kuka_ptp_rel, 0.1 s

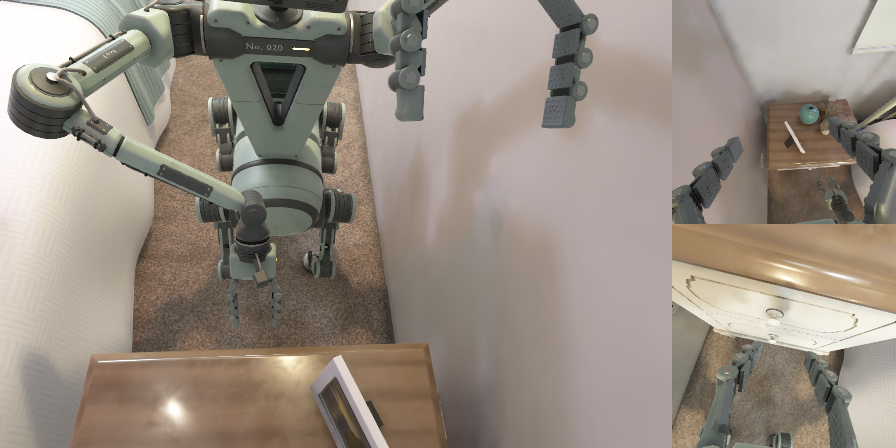R joints 107 23 -123 109 -119 60 -82, 593 -45 589, 52 0 -86, 0 -100 0, 64. L joints 145 13 -104 37 -75 89 -149, 679 157 1225, 72 0 -69, 9 -99 10, 116. Torso joints 124. Camera 908 0 1445, -53 13 -84, 7 99 12

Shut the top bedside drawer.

END
